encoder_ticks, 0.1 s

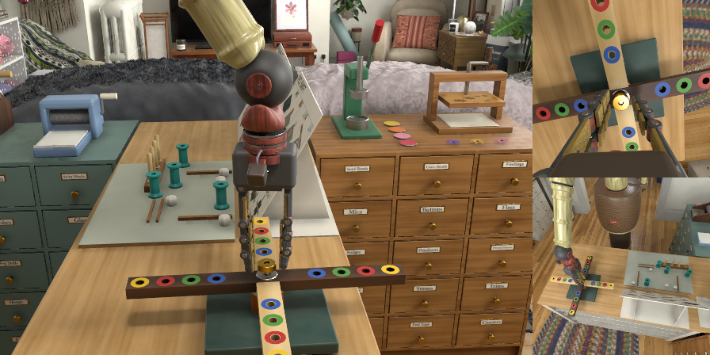R joints 12 49 32 66 0 33 -94, 685 -133 121, 0 0 -100, 99 -13 0, 39. Torso joints 429. Base. Camera 659 -956 574, 3 93 -37, 100 -4 -1
2180,2605,2408,2795,2050,2427,973,39,429,0,0,2048

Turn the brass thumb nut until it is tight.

2180,2605,2408,2794,2051,2429,640,39,429,0,0,2048
